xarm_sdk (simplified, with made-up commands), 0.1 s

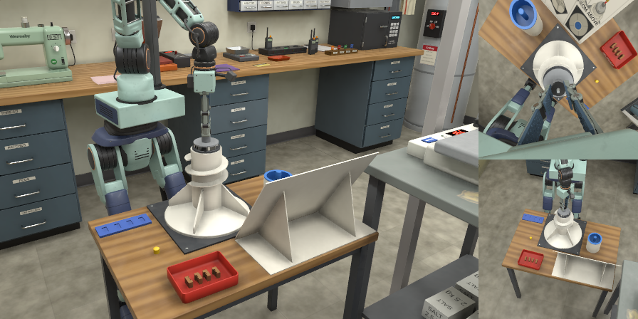R 418 39 310, 0 0 -100, 79 -62 0, 28. Base. Camera 1421 -655 737, -71 58 -40, 63 77 1
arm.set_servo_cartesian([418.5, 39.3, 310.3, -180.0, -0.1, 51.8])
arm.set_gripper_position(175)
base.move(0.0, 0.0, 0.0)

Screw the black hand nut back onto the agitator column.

arm.set_servo_cartesian([417.4, 38.9, 311.4, -180.0, -0.1, 24.3])
arm.set_gripper_position(0)
base.move(-0.2, 0.0, 0.0)
